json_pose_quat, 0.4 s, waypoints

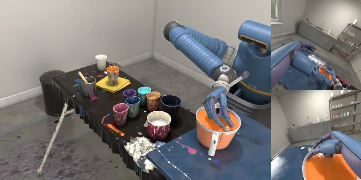R 915 276 231, 39 79 -48, 92 -31 23, 13, tips 17 21 144, 15 64 142, 6 34 80, -9 31 70. L 686 412 514, 57 -72 -40, -77 -63 5, 116, tips 15 27 139, 23 -111 142, 6 -111 142, -11 -111 137. Camera 1629 625 809, -55 -65 -53, -78 63 3
{"right": {"position": [0.915, 0.276, 0.231], "rotation": [0.209, -0.664, -0.548, -0.464], "gripper": 0.013, "thumb": [0.017, 0.021, 0.144], "index": [0.015, 0.064, 0.142], "middle": [0.006, 0.034, 0.080], "ring": [-0.009, 0.031, 0.070]}, "left": {"position": [0.686, 0.412, 0.514], "rotation": [0.254, 0.761, -0.344, 0.487], "gripper": 0.116, "thumb": [0.015, 0.027, 0.139], "index": [0.023, -0.111, 0.142], "middle": [0.006, -0.111, 0.142], "ring": [-0.011, -0.111, 0.137]}}

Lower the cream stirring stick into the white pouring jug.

{"right": {"position": [0.909, 0.263, 0.273], "gripper": 0.018, "thumb": [0.016, 0.016, 0.143], "index": [0.015, 0.067, 0.142], "middle": [0.007, 0.034, 0.080], "ring": [-0.009, 0.032, 0.070]}, "left": {"position": [0.686, 0.412, 0.513], "rotation": [0.254, 0.761, -0.345, 0.487]}}
